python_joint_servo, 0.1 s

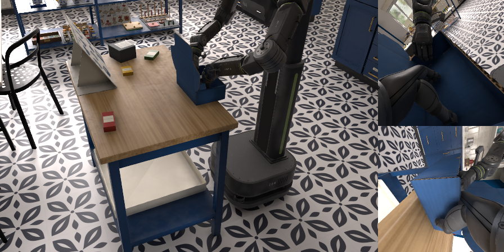R joints -11 35 -29 112 42 -31 -74, 392 -118 808, 64 0 -77, 7 100 5, 4, tips 12 33 102, 18 49 103, 3 50 104, -11 52 101, -24 52 92. L joints 55 38 -103 101 60 -26 -12, 375 33 793, 3 -2 -100, -16 99 -3, 81, tips 12 8 103, 18 -89 104, 3 -89 106, -11 -90 102, -24 -88 86. Torso joints 801. Base. Camera 1031 1338 1651, -33 -74 -59, -91 41 0
right.servo_j([-0.194, 0.612, -0.505, 1.958, 0.732, -0.545, -1.293])
right.gripper.move(0.004)
right.move_thumb(0.012, 0.033, 0.102)
right.move_index(0.018, 0.049, 0.103)
right.move_middle(0.003, 0.050, 0.104)
right.move_ring(-0.011, 0.052, 0.101)
right.move_little(-0.024, 0.052, 0.092)
left.servo_j([0.960, 0.658, -1.791, 1.756, 1.040, -0.459, -0.201])
left.gripper.move(0.081)
left.move_thumb(0.012, 0.008, 0.103)
left.move_index(0.018, -0.089, 0.104)
left.move_middle(0.003, -0.089, 0.106)
left.move_ring(-0.011, -0.090, 0.102)
left.move_little(-0.024, -0.088, 0.086)
torso.move(0.801)
base.move(0.000, 0.000, 0.000)

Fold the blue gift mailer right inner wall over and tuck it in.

right.servo_j([-0.159, 0.641, -0.556, 1.907, 0.820, -0.483, -1.353])
right.gripper.move(0.000)
right.move_thumb(0.018, 0.064, 0.083)
right.move_index(0.017, 0.037, 0.097)
right.move_middle(0.003, 0.042, 0.101)
right.move_ring(-0.010, 0.049, 0.100)
right.move_little(-0.023, 0.049, 0.091)
left.servo_j([0.958, 0.648, -1.799, 1.735, 1.054, -0.454, -0.212])
left.move_thumb(0.014, 0.006, 0.104)
left.move_middle(0.002, -0.091, 0.106)
torso.move(0.799)
